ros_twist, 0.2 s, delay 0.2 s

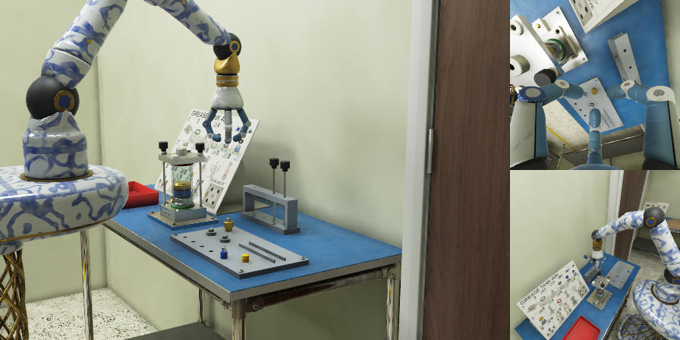R 531 59 213, -1 0 -100, 56 -83 0, 37, tips 0 -27 133, 23 13 133, -22 13 132. Base. Camera -327 -1491 472, 51 84 -19, 85 -52 0

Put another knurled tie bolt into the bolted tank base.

twist: {linear: {x: 0.132, y: -0.129, z: -0.037}, angular: {x: -0.03, y: 0.00, z: 1.86}}
gripper: {position: 0.036}
thumb: {thumb_x: 0.000, thumb_y: 0.000, thumb_z: 0.000}
index: {index_x: 0.000, index_y: 0.000, index_z: 0.000}
middle: {middle_x: 0.000, middle_y: 0.000, middle_z: 0.000}
cmd_vel: {linear: {x: 0.000, y: 0.000}, angular: {z: 0.00}}
